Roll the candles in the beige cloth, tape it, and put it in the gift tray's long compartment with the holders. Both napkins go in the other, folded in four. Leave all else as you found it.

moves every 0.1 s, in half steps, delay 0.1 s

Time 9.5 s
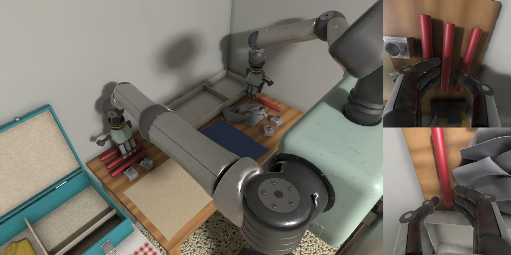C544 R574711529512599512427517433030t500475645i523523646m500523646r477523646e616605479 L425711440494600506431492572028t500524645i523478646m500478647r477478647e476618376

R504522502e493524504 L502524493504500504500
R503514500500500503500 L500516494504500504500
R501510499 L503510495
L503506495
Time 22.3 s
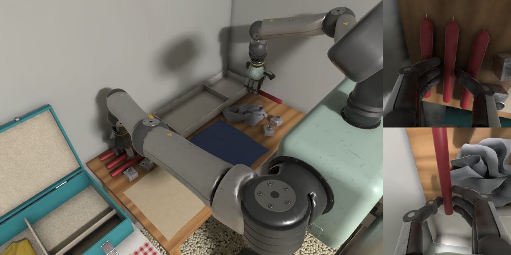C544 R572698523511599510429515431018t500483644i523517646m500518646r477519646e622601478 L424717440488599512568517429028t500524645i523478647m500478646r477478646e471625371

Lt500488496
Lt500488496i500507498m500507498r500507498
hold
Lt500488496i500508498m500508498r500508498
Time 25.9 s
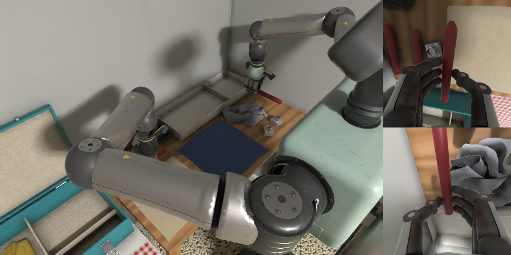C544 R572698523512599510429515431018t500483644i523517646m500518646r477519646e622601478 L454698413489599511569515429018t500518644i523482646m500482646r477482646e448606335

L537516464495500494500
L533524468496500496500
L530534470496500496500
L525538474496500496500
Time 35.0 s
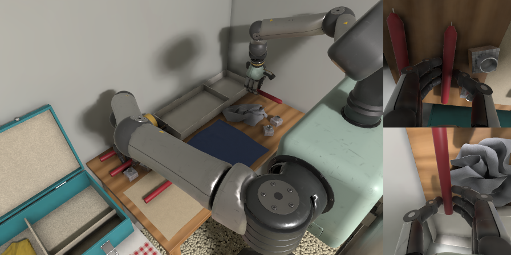C544 R572698523512599510429515431018t500482645i523517646m500518646r477518646e622601478 L432717431495600505568507427021t500520644i523481647m500481646r477481646e464617364

Lt500485495i500508498m500507498r500508498
Li500509497m500507498
Lt500487495m500508498r500508498
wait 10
L502492496
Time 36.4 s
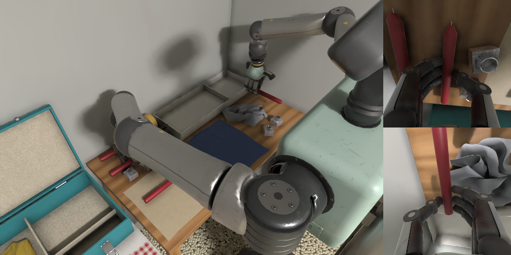C544 R572698523512599510429515431018t500482645i523517646m500518646r477518646e622601478 L432717431495600504568507427018t500518644i523482646m500482646r477482646e464617364

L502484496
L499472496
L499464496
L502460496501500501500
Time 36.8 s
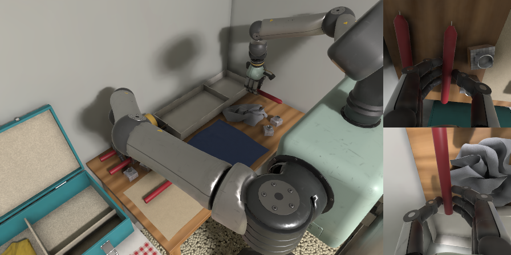C544 R572698523512599510429515431018t500482645i523517646m500518646r477518646e622601478 L431713431495600505568507427018t500518644i523482646m500482646r477482646e463615363

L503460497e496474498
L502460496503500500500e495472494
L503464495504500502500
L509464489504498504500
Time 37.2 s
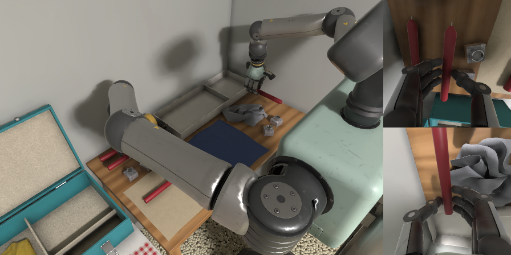C544 R572698523511599510429515431018t500482645i523517646m500518646r477518646e622601478 L431705431494600506568509428009t500512642i523486645m500486645r477486645e461608361

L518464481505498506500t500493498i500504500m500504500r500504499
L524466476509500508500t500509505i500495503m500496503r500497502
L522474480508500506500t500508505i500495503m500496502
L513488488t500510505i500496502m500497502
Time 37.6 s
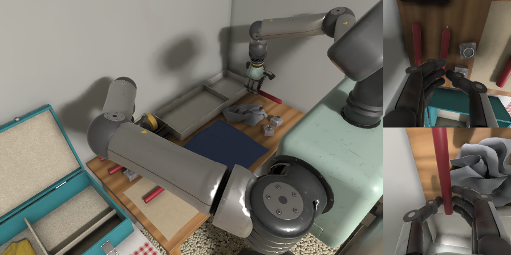C544 R572698523512599510429515431018t500482645i523517646m500518646r477518646e622601478 L435698428489599511568516429003t500508642i523489645m500488646r477489645e455603351

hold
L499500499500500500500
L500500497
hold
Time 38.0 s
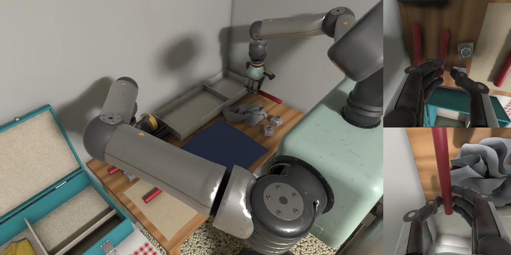C544 R572698523512599510429515431018t500482645i523517646m500518646r477518646e622601478 L436697428488599512568517429012t500515645i523486646m500486647r477486646e454602349

hold
L496502501499502499500i500499500
L490506507497502497500t500502500i500498500m500499500r500498500
L485512511496504496500t500505500i500495500m500495500r500495500
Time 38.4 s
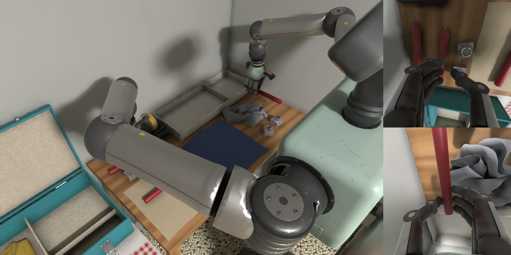C544 R572698522511599510429516431018t500482645i523517646m500518646r477518646e622601478 L436698428489599511568516428012t500516645i523486646m500486647r477486646e454602349

Rt500516493i500494499m500494499 L481518512493506495500t500501500i500499500m500499500r500499500
L484520509493504495500t500504500i500496500m500496500r500496500
L488520508496502496500t500506500i500494500m500494500r500494500
L491522505497502497500t500507500i500493500m500493500r500493500
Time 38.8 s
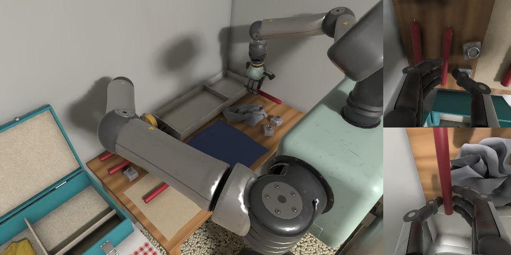C544 R572698523512599510429515431018t500483644i523518646m500518647r477519646e622601478 L432702431493599507566510426018t500519645i523483646m500483647r477483646e459605357

L494526500497502497500
Rt500514494i500492497m500492498 L496526498499502499500
L496524501
L499526499500500500500
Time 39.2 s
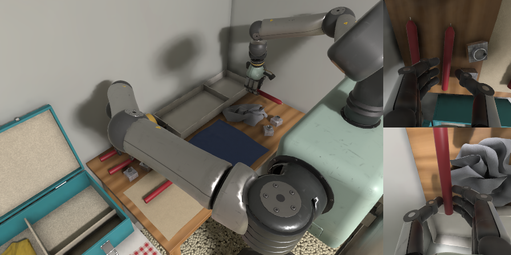C544 R572698523512599510429515431018t500483644i523518647m500518647r477519646e622601478 L431707432495600506565508424030t500524645i523477647m500477647r477477646e462610362

L501524499
L500526497
L499526496500500500500
L502524496
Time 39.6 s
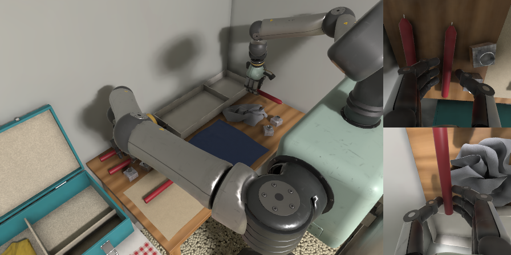C544 R572698523511599510429515431018t500483644i523518646m500518647r477519646e622601478 L430714432495600505565507424031t500525645i523476647m500476647r477477646e464614364

L503522497
L500516497
L500510494
L500504494
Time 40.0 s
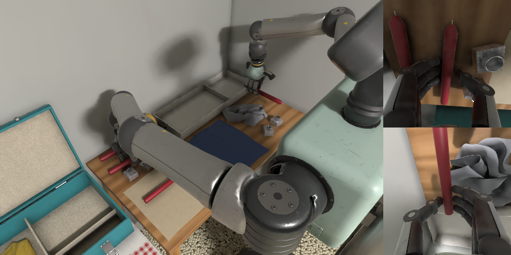C544 R572698523511599510429515431018t500483644i523518646m500518647r477519646e622601478 L430718433495600505565507424031t500525645i523476647m500476647r477477646e465618366

hold
hold
Lt500497500i500503500m500504499r500503500
Lt500499500i500501500m500502499r500501500
Lt500494498i500503499m500504499r500503499
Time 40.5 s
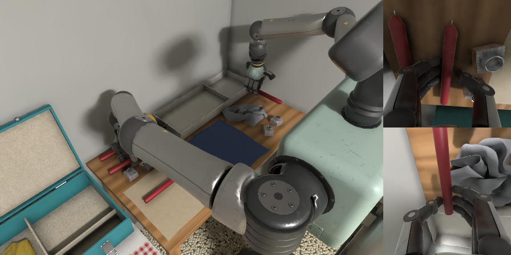C544 R572698523511599510429515431018t500483644i523518646m500518647r477519646e622601478 L430718433495600505565507424029t500524645i523477647m500478647r477478646e465618366

Lt500488496i500506498m500506498r500505498
Lt500484495i500508498m500508498r500507498
Lr500506499
Lt500489497i500506499m500507499r500506499
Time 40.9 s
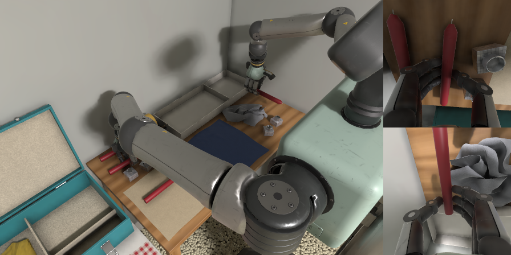C544 R572698523512599510429516431018t500483644i523518646m500518647r477519646e622601478 L430719432495600505565507424018t500517643i523482645m500482645r477481645e465618366

Lr500507499
Lm500508498
Lt500489496i500507498
Lr500507498
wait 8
L502496496
L502490496
L502478496
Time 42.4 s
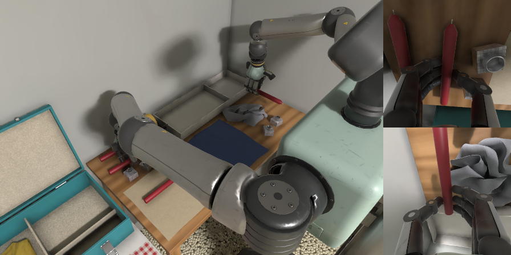C544 R572698523512599510429515431018t500483644i523518646m500518647r477519646e622601478 L430718432495600505565507424017t500517643i523482646m500482646r477482646e465618366

Ri500492497m500492497 L502470496
L502466496
L502462496501500501500
L503462495
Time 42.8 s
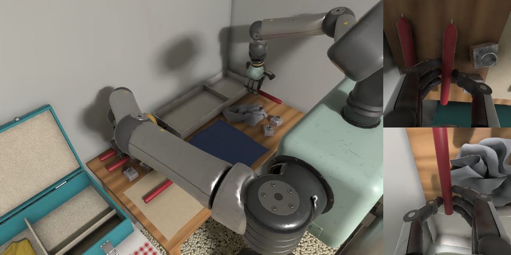C544 R572698523512599510429515431017t500483644i523517646m500518647r477519646e622601478 L430714433495600505565507424017t500517643i523482646m500482646r477482646e464615364

L503464495501498501500e493474495
L506466492504498502500
L512464486505498503500
L520462477505498506500
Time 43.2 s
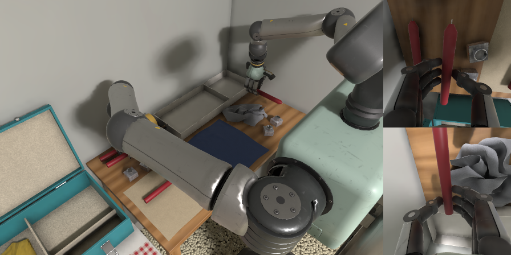C544 R572698523512599510429515431017t500483644i523517646m500518646r477519646e622602478 L431706432493600507565510425017t500517643i523482646m500482646r477482646e461609360

L528464472507496507500
L533470471509496508500
L536480468511498509500
L540490464511498509500
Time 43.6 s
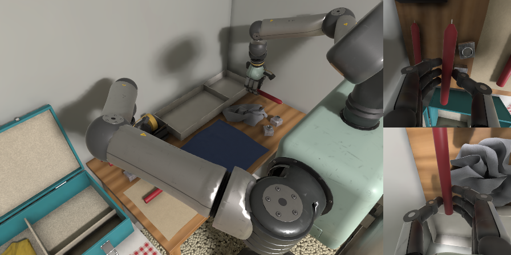C544 R572698523512599510429515431017t500483644i523517646m500518646r477519646e622601478 L435699428489599511567516427017t500517643i523482646m500482646r477482646e454603348

L545498460511498509500
L553502455512498511500e480500448
L559504449514500512500e483502451
L561508448514500512500e487506458
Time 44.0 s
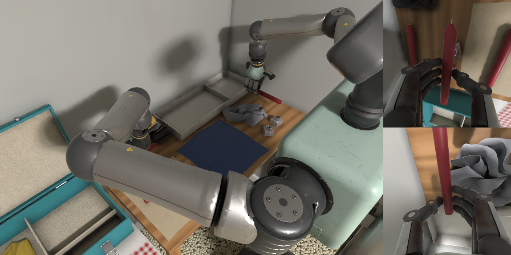C544 R572698523512599510429515431017t500483644i523517646m500518646r477519646e622601478 L444697421481596519566527430017t500517643i523482646m500482646r477482646e449602336

L560510447514498512500e491508465
L556510452514498512500e494508478
L550510457512500511500e496508487
L545514460509500510500
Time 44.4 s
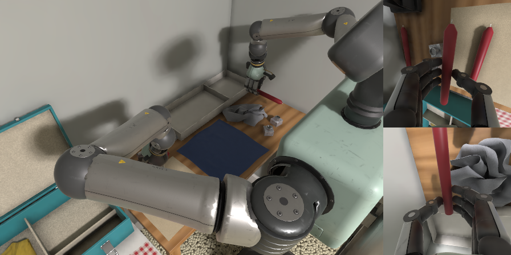C544 R572698522512599510429516431017t500483644i523517646m500518646r477519646e622601478 L459699409471591530563542435017t500517643i523482646m500482646r477482646e447603328

L537516464508500509500
L534520469509500508500e495550491
L533524471509500508500e494596476
L526524472508500509500e499616469
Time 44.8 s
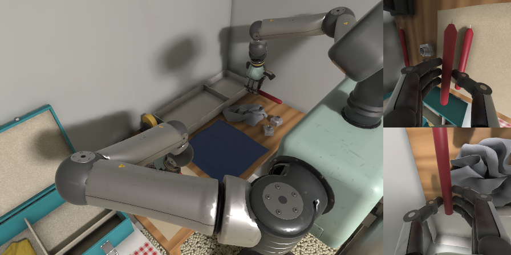C544 R572698523511599510429515431017t500483644i523517646m500518646r477519646e621601478 L468703402465586537560551438017t500517643i523482646m500482646r477482646e446609327

L521524473507500507500e507606469
L517522482504500504500e507568481
L512522489503500503500
L506520495
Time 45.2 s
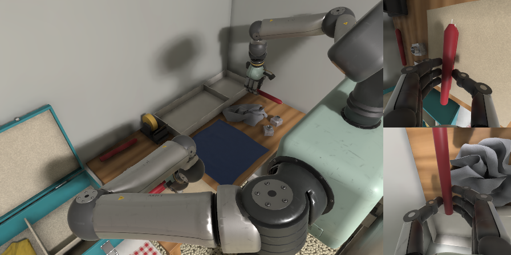C544 R572698522512599510429516431017t500483644i523517646m500518646r477519646e621601478 L472708397461583540558556441017t500517643i523482646m500482646r477482646e447629321

L503520495
L502514496
L502510496
hold
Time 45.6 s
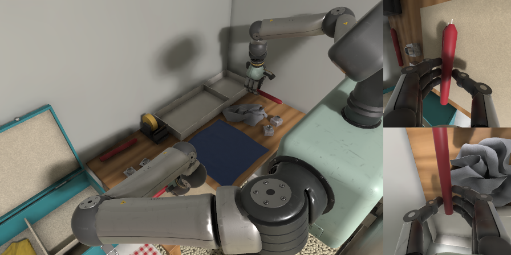C544 R572698523512599510429516431017t500483644i523517646m500518646r477519646e621601478 L473713396460582541557557441017t500517643i523482646m500482646r477482646e447632320

L503500497
hold
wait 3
L500498500
hold
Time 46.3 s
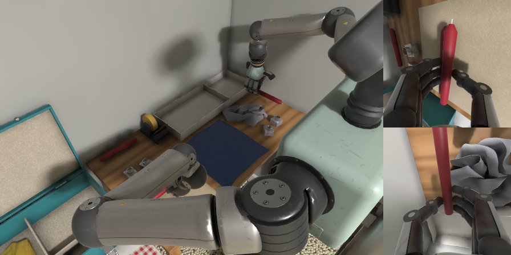C544 R572698523512599510429516431017t500483644i523517646m500518646r477519646e621601478 L473714396460582541557557441017t500517643i523482646m500482646r477482646e447633319

hold
L501500499
L501502499
L502504496
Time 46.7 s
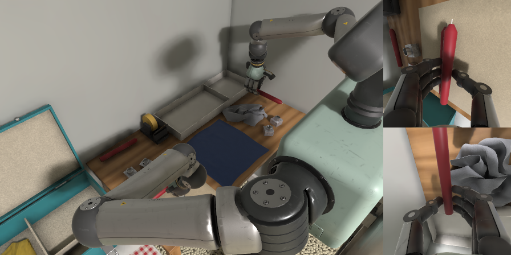C544 R572698523512599510429516431017t500483644i523517646m500518646r477519646e621601478 L473714396460582541557557441017t500517643i523482646m500482646r477482646e447633319

L502506496
L502506496
Lt500491497i500504499m500506498r500506498
L501500499t500497499i500501499m500502499r500502499
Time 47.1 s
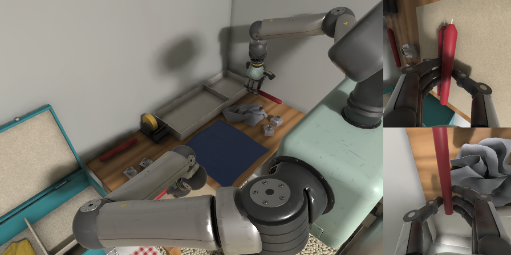C544 R572698523512599510429516431017t500483644i523517646m500518646r477519646e621601478 L473716396460582541557557441017t500517643i523482646m500482646r477482646e448634319

Lt500501500i500499500m500499500r500499500
hold
Lt500501500i500499500m500499500r500499500
Li500499500m500499500r500499500
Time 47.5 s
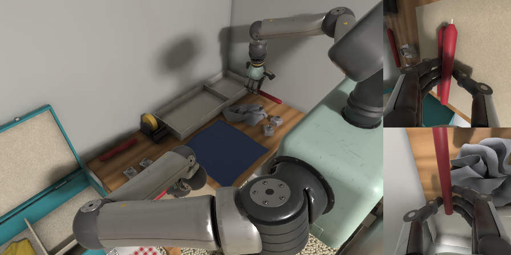C544 R572698523512599510429516431017t500483644i523517646m500518646r477519646e621601478 L473716396460582541557557441020t500519644i523481646m500481646r477481646e448634319

Lm500499500r500499500
Rt500513495i500491497m500491497
hold
Lt500502500i500499500m500499500r500499500
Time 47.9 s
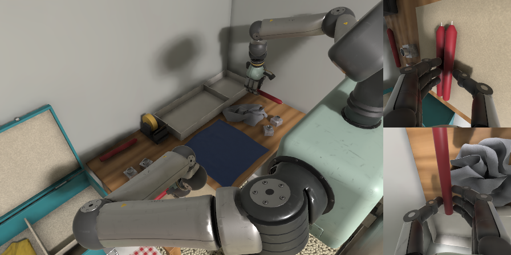C544 R572698523512599510429516431017t500483644i523517646m500518646r477519646e621601478 L473716396460582541557557441022t500520644i523480646m500480646r477480646e448634319

L502498496m500498500
Lt500503501i500498501
Lr500499501
Lt500502501
Lr500499500
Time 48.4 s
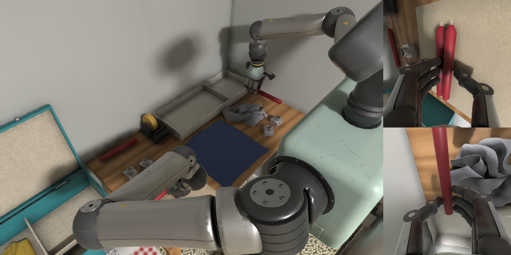C544 R572698523512599510429516431018t500483644i523517646m500518646r477519646e621601478 L474716396460582541557557441027t500523645i523478647m500478646r477478647e448634319

hold
Lt500501500
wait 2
L502494496
L503488495
L506482495499500499500
L507480493
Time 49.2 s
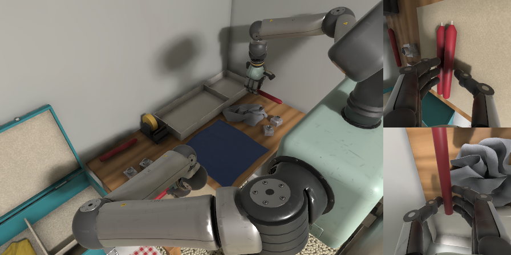C544 R572698523512599510429516431018t500483644i523517646m500518646r477519646e621601478 L474714395460582541557557441027t500523645i523478647m500478646r477478646e448634319

L506476495497502497500e503508497
L500474494497502497500e507526483
Rr500493499 L492470500496500496500
L484464509495498494500e494472508
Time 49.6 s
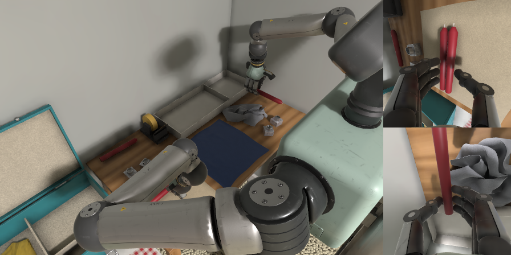C544 R572698523512599510429515431018t500483644i523517646m500518646r477519646e621601478 L475710395462584540558555440028t500523645i523478647m500478646r477478646e448635318

L475456523492498494500e490444522
L469456531491500492500e490428522
L461462538491500492500e490428519
L458474537491500492500e495440518
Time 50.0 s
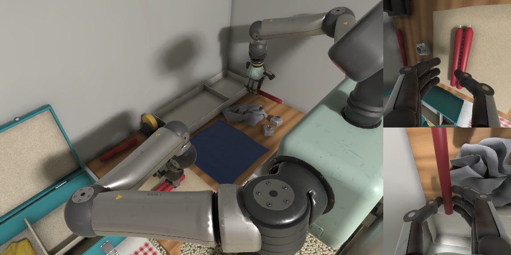C544 R572698523512599510429516431018t500483644i523517646m500518646r477519647e621601478 L470701399466587535561549437028t500523645i523478647m500478646r477478646e446625321

L452482540493500493500e498448515
L447490545495500494500
L442494552496502496500
L437494556497504497500
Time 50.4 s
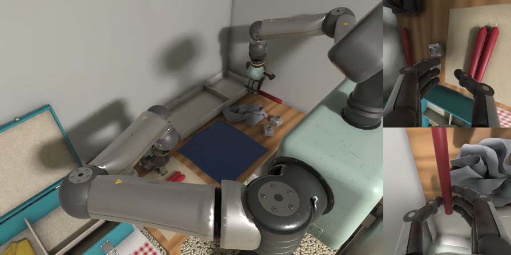C544 R572698522512599510429516431018t500483644i523517646m500518646r477519647e622601478 L459698409471591530563542435028t500523645i523478647m500478646r477478646e446614325

L433496560496504498500
L431496561496502498500e509494546
Re493500501 L431496561497502497500e514492552
L436496557499504499500e516492550
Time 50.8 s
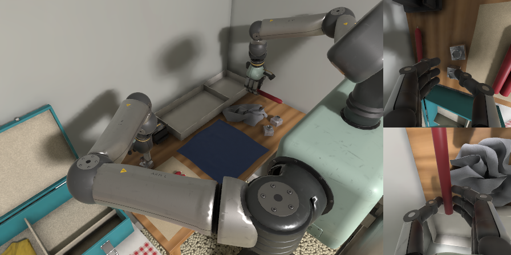C544 R572698523512599510429516431018t500483644i523517646m500518646r477519647e622601478 L443697424474593527562537431028t500523645i523478647m500478646r477478646e447614333

L443496551497504500500e517496552
L451498544
L460504539500502500500
L463514533500502500500
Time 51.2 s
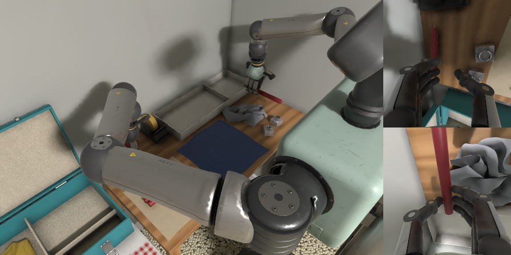C544 R572698523511599510429515431018t500483644i523517646m500518646r477519647e622601478 L430697435475594525561535429028t500523645i523478647m500478646r477478646e451613343

L464522532500502500500
L467532532
L470538527500502500500
L476534521
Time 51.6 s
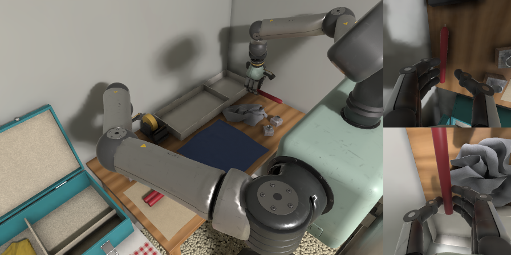C544 R572698523512599510429516431018t500483644i523517646m500518646r477519647e622601478 L423703443476594525560534428028t500523645i523478647m500478646r477478646e456616353

Ri500492497r500492497 L482526516
L490518507
L496506501
L499500499500500500500
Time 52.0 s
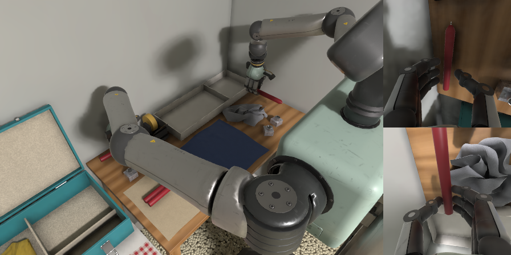C544 R572698523512599510429515431017t500483645i523517646m500518646r477518647e622601478 L419709446476594525560534428028t500523645i523478647m500478646r477478646e461620360

hold
hold
hold
hold
L502498493
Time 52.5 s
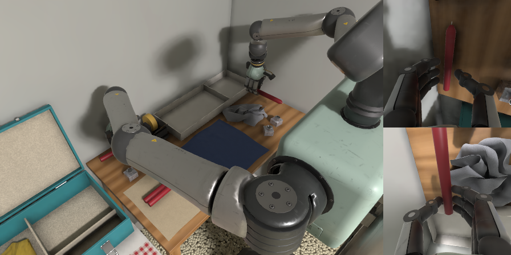C544 R572698523511599510429515431017t500483645i523517646m500518646r477518647e622601478 L419709447476594525560534427028t500523645i523478647m500478646r477478646e462620361

hold
hold
hold
L500504497
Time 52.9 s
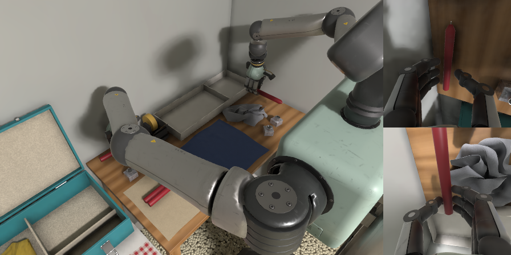C544 R572698523512599510429516431017t500483645i523517646m500518646r477518647e622601478 L419709446476594525560534427028t500523645i523478647m500478646r477478646e461620361

L499510499
L497516500
L496520501
L494522503
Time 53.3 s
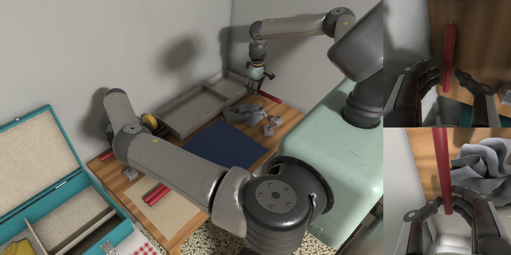C544 R572698523512599510429515431017t500483645i523517646m500518646r477518647e622601478 L418711447476594525560534427028t500523645i523478647m500478646r477478646e463622362

L496522504
L497518500
L500510497
L500504494499500499500
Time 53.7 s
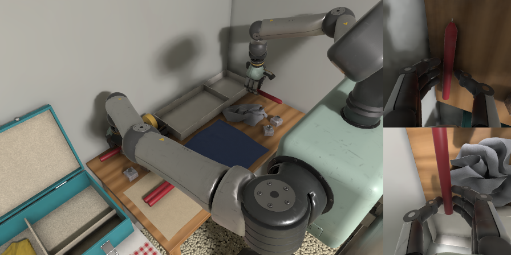C544 R572698523512599510429515431017t500483645i523517646m500518646r477518647e622601478 L417716448477594525560534427028t500523645i523478647m500478646r477478646e467625366

L506502492497500497500
L509502489496498496500t500501501
L511504485493498493500t500502501
L515506481492498491500t500503501e550512544
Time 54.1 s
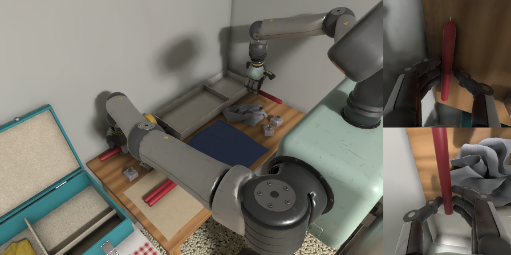C544 R572698523511599510429515431017t500483645i523517646m500518646r477518647e622601478 L418717448478595523561531427026t500522644i523478647m500478646r477478646e469626369

L517504480491496492500t500505501e547510538
L517504480492498494500e534510526
L517502480493498493500t500507502
L517504477493498493500t500507502
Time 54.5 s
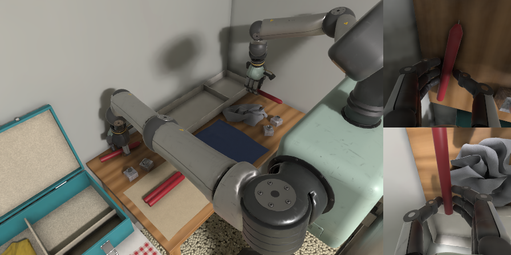C544 R572698523511599510429515431017t500483645i523517646m500518646r477518647e622601478 L420717445483597517563524426025t500521644i523478647m500478646r477477646e478627376

L517504477493498493500
L518504476493498493500t500507502
L518504478495498494500t500508502
L517504480496498496500
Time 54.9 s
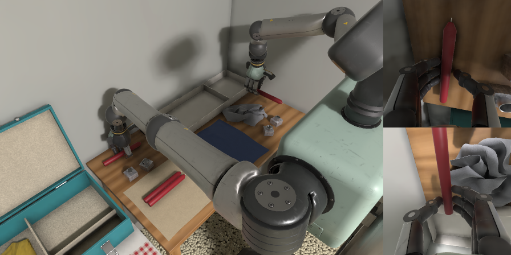C544 R572698523512599510429516431017t500483645i523517646m500518646r477518647e622601478 L422717443488598513565517426026t500522644i523478647m500478646r477477646e479627377

L515504481496500496500t500508502
L511504485497500497500e499502499
Lt500508502e493498495
hold
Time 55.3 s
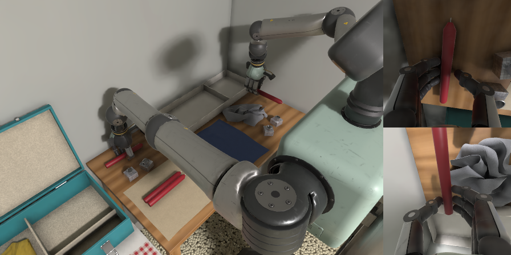C544 R572698523511599510429515431017t500483645i523517646m500518646r477518647e622601478 L425717440491599509566513426028t500524644i523478647m500478646r477478646e478627377

Lt500507502
hold
hold
L508506488499500499500t500507502
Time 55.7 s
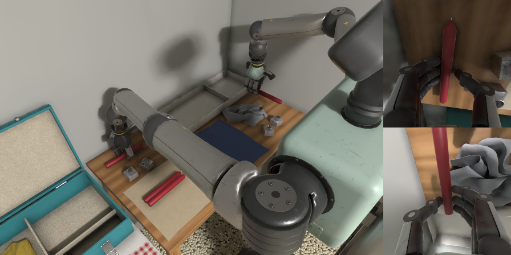C544 R572698523511599510429515431017t500483645i523517646m500518646r477518647e622601478 L425717440491599509566513426029t500524645i523478647m500478646r477478646e477626376

L511506485497500497500
L512506484497500497500
L514506482496500496500t500506502
L514506482496500496500
